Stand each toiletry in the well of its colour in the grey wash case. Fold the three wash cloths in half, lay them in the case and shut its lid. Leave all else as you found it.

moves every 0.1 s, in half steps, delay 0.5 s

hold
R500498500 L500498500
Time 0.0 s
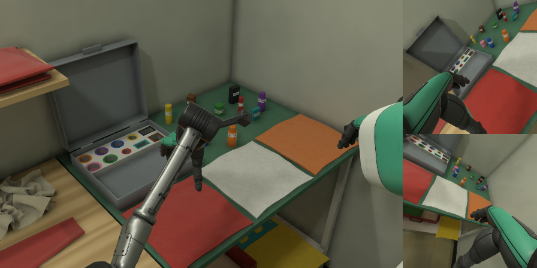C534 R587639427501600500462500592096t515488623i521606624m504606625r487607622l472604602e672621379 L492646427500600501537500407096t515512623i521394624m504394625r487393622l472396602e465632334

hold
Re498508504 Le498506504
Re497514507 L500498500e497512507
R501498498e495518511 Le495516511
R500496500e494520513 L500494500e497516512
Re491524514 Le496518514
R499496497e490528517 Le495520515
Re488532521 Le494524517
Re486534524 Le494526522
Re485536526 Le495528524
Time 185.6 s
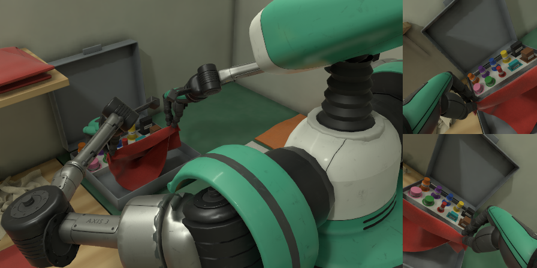C534 R478660497488599507434486574000t516537625i524550626m508552626r490543556l478542551e584595477 L438659465495599514566514426000t515462625i523450626m506451626r490458556l478458551e439615355

hold
hold
hold
hold
hold
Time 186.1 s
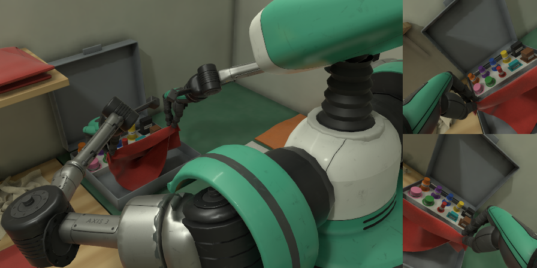C534 R478660497488599507434486574000t516537625i524550626m508552626r490543556l478542551e584595477 L438659465495599514566514426000t515462625i523450626m506451626r490458556l478458551e439615355

hold
Ri498498499
Ri499507502
Ri499507501
Ri498507501
Rt502534482i498507501
Ri498507501
Ri499507501
Ri499507501
Ri500507501
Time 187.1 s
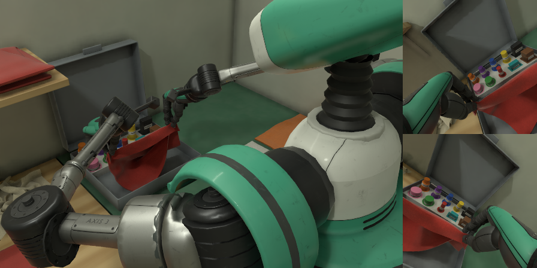C534 R478660497488599507434486574000t517541624i524558628m508553626r490543556l478542551e584595477 L438659465495599514566514426000t515462625i523450626m506451626r490458556l478458551e439615355

Ri500506501
Ri500506500
Ri500506500
hold
Rm500499499
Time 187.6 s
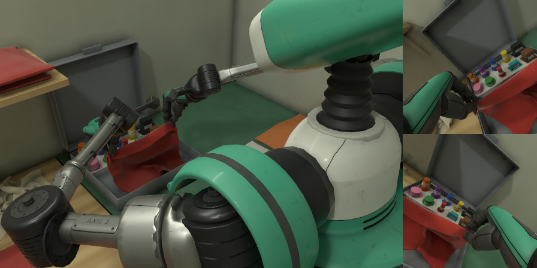C534 R478660497488599507434486574000t520547623i521566629m508554627r490543556l478542551e584595477 L438659465495599514566514426000t515462625i523450626m506451626r490458556l478458551e439615355

Ri500498500
Ri500498500
hold
Ri500497500
hold
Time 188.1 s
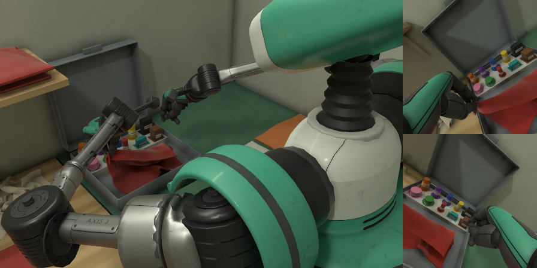C534 R478660497488599507434486574000t519569612i522581629m504535616r490543556l478542551e584595477 L438659465495599514566514426000t515462625i523450626m506451626r490458556l478458551e439615355

Ri500496500
hold
Ri500496500
Rt498489505i501487496m502514506r500498507l501498506
R501500498t496459513i501490496m503533509 L499498502
R503502499i501493497m502531509 L498494504
R504504497i501499499m501521505 L494490508
R504508497t498485502m499508501r500500502l500500502 L491486514
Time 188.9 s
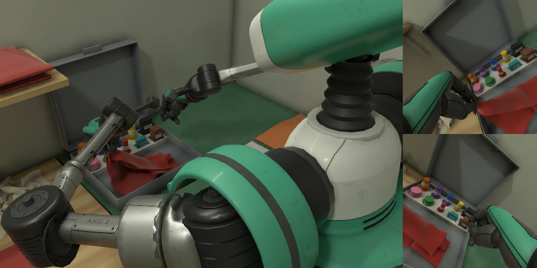C534 R478660497488599507434486574000t520569611i522580629m504535616r490543556l478542551e584595477 L438659465495599514566514426000t515462625i523450626m506451626r490458556l478458551e439615355

R504510497 L490482517
R504512495r500500502l500500502 L489480519
R504512495r500500502 L489478519
R504512495 L489478519
R504510495r500499501 L489478519
